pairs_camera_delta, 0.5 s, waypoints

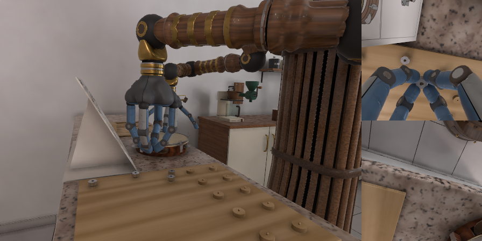R -61 39 1080, -4 99 12, -7 12 -99, 195, tips 0 -137 159, 138 0 162, 0 138 162, -138 0 162. L -79 65 563, -4 99 16, 19 -15 97, 15, tips 0 17 178, 18 0 179, 0 -17 178, -17 0 178. Base. Camera 1121, 3 -99 -16

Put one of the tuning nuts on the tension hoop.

R: position x=-1 y=+3 z=+3 rotation rx=+1.9 ry=+0.1 rz=-0.3 thumb thumb_x=+0 thumb_y=-1 thumb_z=+0 index index_x=+0 index_y=+0 index_z=+0 middle middle_x=+0 middle_y=-3 middle_z=+1 ring ring_x=-1 ring_y=+0 ring_z=+0 | L: position x=-32 y=-25 z=+117 rotation rx=+0.8 ry=-26.0 rz=-4.9 grip=-14 thumb thumb_x=+0 thumb_y=-4 thumb_z=-2 index index_x=-8 index_y=-1 index_z=-4 middle middle_x=-1 middle_y=+7 middle_z=-4 ring ring_x=+8 ring_y=+1 ring_z=-4 | base forward=+0 left=+0 turn_left=+0.0
